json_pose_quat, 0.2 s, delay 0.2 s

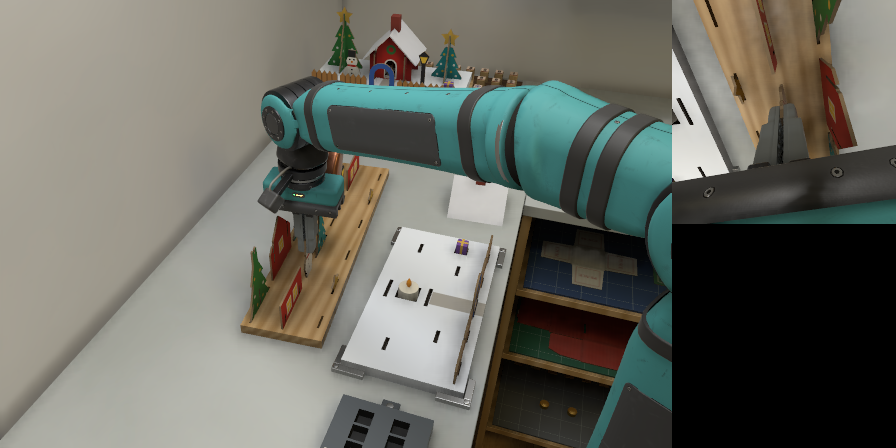R 582 3 896, 0 0 -100, 82 57 0, 2. Camera -29 444 1497, 62 -51 -60, -64 -77 -1
{"arm": {"position": [0.582, 0.003, 0.896], "rotation": [0.000, 0.465, 0.885, -0.001], "gripper": 0.002}}

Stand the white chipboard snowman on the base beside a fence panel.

{"arm": {"position": [0.530, -0.008, 0.942], "rotation": [0.000, 0.470, 0.882, -0.001], "gripper": 0.000}}
